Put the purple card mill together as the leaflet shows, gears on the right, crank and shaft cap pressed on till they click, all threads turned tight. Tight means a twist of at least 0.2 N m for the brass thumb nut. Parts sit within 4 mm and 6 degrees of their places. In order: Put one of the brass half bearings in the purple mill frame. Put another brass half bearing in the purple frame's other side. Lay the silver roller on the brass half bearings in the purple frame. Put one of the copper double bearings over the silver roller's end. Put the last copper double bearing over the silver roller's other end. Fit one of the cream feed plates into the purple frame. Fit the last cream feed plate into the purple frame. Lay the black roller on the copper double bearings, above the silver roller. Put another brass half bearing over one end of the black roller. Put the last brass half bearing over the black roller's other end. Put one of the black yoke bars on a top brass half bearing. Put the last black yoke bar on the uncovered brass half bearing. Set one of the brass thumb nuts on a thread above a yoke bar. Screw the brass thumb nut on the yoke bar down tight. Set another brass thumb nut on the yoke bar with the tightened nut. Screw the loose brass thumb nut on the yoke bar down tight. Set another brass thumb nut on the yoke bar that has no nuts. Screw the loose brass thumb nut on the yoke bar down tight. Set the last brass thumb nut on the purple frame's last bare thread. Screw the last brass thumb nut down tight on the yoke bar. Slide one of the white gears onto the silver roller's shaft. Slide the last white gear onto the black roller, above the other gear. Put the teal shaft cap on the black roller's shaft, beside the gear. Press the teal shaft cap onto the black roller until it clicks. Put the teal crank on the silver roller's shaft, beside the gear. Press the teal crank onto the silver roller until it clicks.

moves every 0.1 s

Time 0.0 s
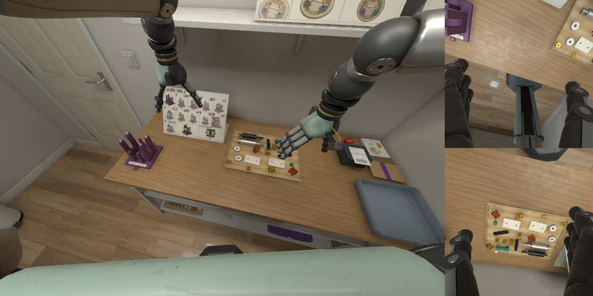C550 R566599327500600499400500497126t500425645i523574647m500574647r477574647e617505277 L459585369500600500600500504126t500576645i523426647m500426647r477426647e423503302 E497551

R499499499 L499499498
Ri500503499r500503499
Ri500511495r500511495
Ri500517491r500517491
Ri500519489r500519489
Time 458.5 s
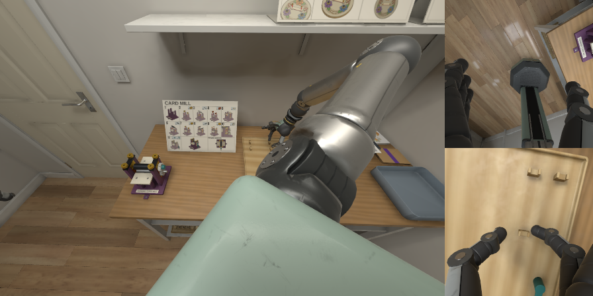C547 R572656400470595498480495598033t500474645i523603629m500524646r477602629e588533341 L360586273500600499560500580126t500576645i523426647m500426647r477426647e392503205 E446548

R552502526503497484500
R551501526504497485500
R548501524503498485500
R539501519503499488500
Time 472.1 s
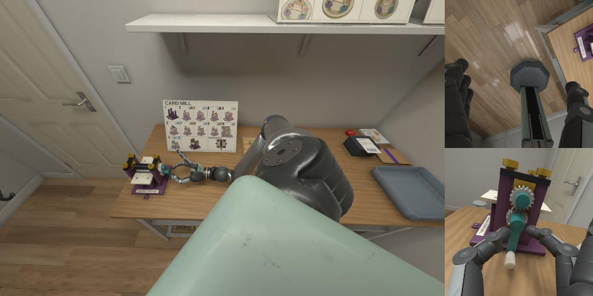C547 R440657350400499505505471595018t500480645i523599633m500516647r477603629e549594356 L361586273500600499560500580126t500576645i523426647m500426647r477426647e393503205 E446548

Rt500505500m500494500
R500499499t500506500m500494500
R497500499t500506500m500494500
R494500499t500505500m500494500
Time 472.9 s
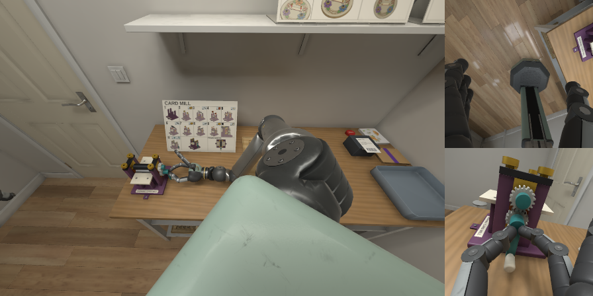C547 R436657351400499505505470595001t500488646i523599633m500506647r477603629e545594357 L361586273500600499560500580126t500576645i523426647m500426647r477426647e392503205 E446548

R488499498t500523487i500499500m500467478r500495504
R486499498t500531480i500496503m500457466r500494505
R485498500i500495504m500462469r500494505
R484498501t500527483i500496503r500494505
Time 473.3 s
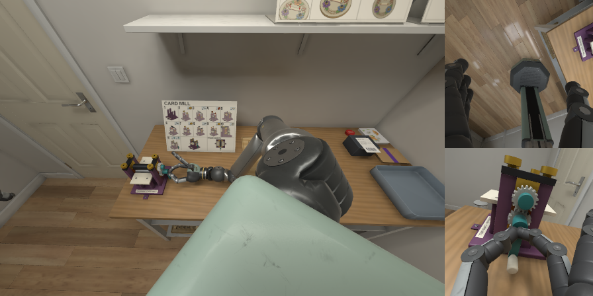C547 R434658350400499504504470595000t500491643i523592638m500502644r477597634e543595357 L360586273500600500560500580126t500576645i523426647m500426647r477426647e391503206 E446548

R484498501m500463470r500494505
Ri500498501m500463471r500493505
hold
Ri500498501
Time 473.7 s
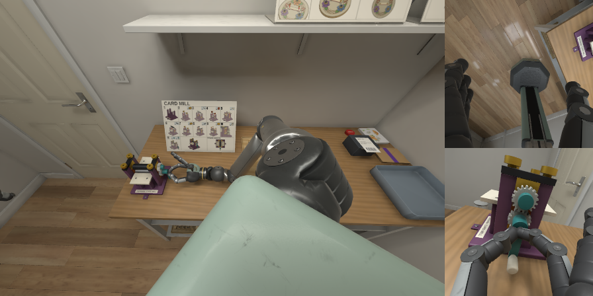C547 R434658350400499504504470595000t500491643i523589640m500502644r477589640e543595357 L360586273500600500560500580126t500576645i523426647m500426647r477426647e391503206 E446548

R485498501t500496502i500513489m500503503r500513490
R489498501t500503499i500512490m500494498r500512490
R495498500t500514493i500506495m500479488r500506495
R500497500t500525485i500496503m500466474r500497502
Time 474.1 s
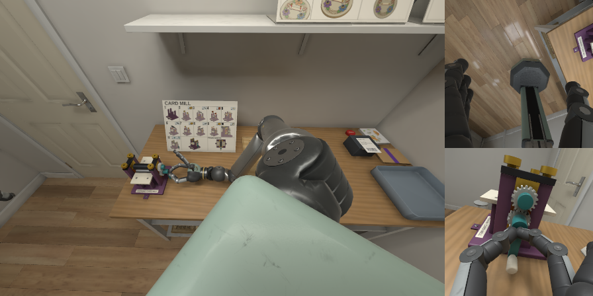C547 R436658350400499504504470595000t500490643i523598632m500502644r477598633e545595357 L360586273500600499560500580126t500576645i523426647m500426647r477426647e392503205 E446548

R504497499t500527484i500495504m500464471r500494505
R504498499i500493505r500494505
R503498499i500493504m500464472r500493504
Ri500493504r500493504
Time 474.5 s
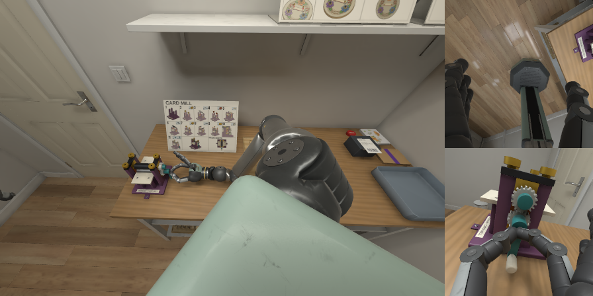C547 R438657350400499505505470595000t500491643i523590638m500502644r477590639e547594357 L361586273500600500560500580126t500576645i523426647m500426647r477426647e393503205 E446548

Rt500526484i500493504m500465472r500493504
Rm500464471r500493504
Ri500496503r500493504
Rt500523486i500495503m500467475r500493504
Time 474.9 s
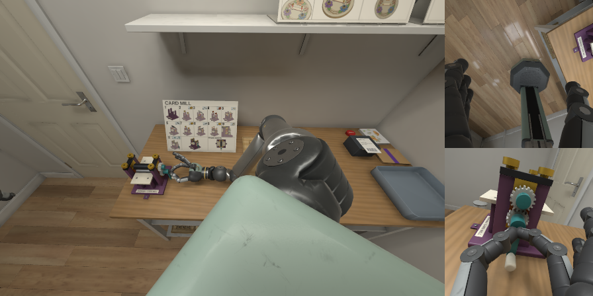C547 R438657350400499505505470595000t500491643i523584641m500502644r477582643e547594357 L361586273500600499560500580126t500576645i523426647m500426647r477426647e393503205 E446548

R501499497t500517490i500493503m500474482r500493503
Rt500511494i500493503m500482489r500493503
Rt500505497i500493503m500491495r500493503
Rt500498499i500493503m500501500r500493503
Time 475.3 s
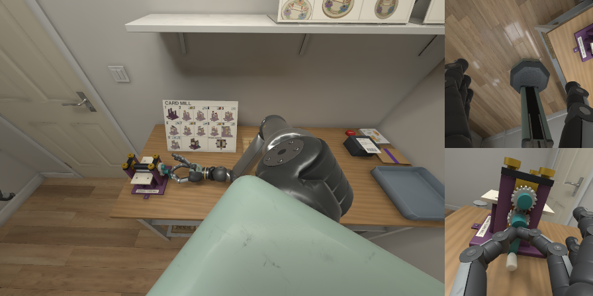C547 R438657350400499505505470595000t500489643i523577645m500502644r477575646e547594357 L361586273500600499560500580126t500576645i523426647m500426647r477426647e393503205 E446548

Rt500497500i500497502m500504501r500499500
Rt500496500i500502500m500506501r500504498
R500499499499500500500t500491501i500514494m500513502r500514493
Rt500485501i500519490m500520502r500517491
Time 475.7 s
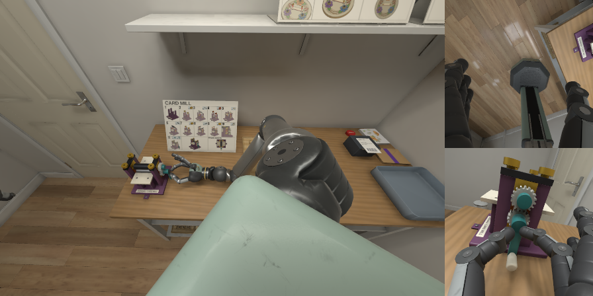C547 R438657350400499505505471596010t500484644i523582644m500511646r477580644e547594357 L361586273500600499560500580126t500576645i523426647m500426647r477426647e393503205 E446548

Rt500485501i500518489m500519502r500523486
Rt500490501i500513491
Ri500511491m500506500r500513491
Rm500502500
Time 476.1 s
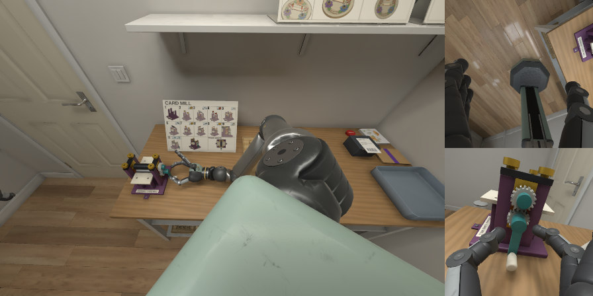C547 R438657350400499505505471596037t500472645i523599632m500526647r477601631e547594357 L361586273500600499560500580126t500576645i523426647m500426647r477426647e393503205 E446548

Rt500500501i500505496
Rt500501500m500499500
Rt500501500
R498499499
R493499499t500501500m500499500
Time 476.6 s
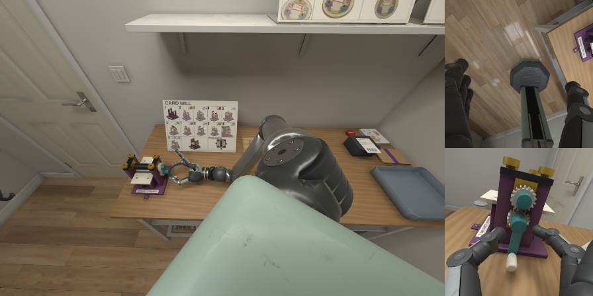C547 R437657350400499505505471596036t500472645i523603629m500526647r477603629e547594357 L361586273500600499560500580126t500576645i523426647m500426647r477426647e393503205 E446548

R489499500501500500500
R488499500
R491499500
R496499499
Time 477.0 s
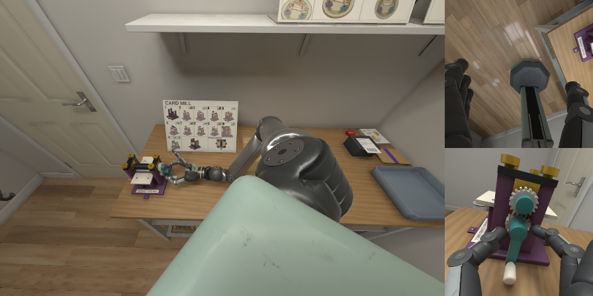C547 R433657351400499505505470595034t500473645i523602629m500525647r477603629e544595357 L361586273500600499560500580126t500576645i523426647m500426647r477426647e393503205 E446548

hold
hold
Rt500504500m500496500
R500499499499500500500t500505500m500494500
Rt500505500
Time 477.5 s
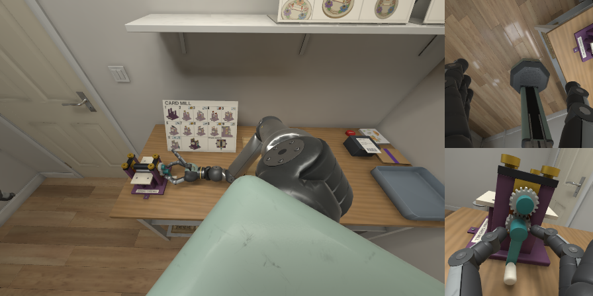C547 R432657351400499505505471596029t500475645i523602629m500523647r477603629e544596357 L361586273500600499560500580126t500576645i523426647m500426647r477426647e393503205 E446548

R501499499501500500500t500505500m500494500
Rt500503499m500495498
R501499499500500500500t500512496i500498502m500482493r500498502
R502499499t500516494i500494505m500477490r500494505
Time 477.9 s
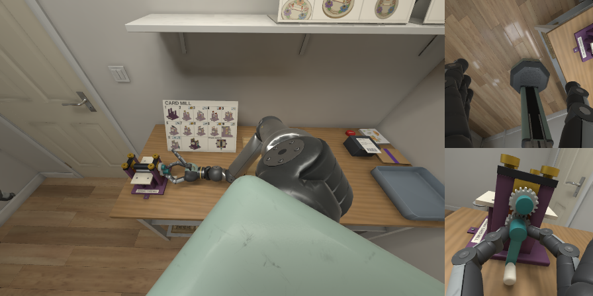C547 R433657351400499505505470595019t500480644i523602630m500516646r477602630e544595357 L361586273500600499560500580126t500576645i523426647m500426647r477426647e393503205 E446548

R503499498t500517493i500494505m500476489r500493506
R505499498i500493505r500493505
R505499499t500516494i500494505m500477490r500494505
Ri500493505m500478490r500493505
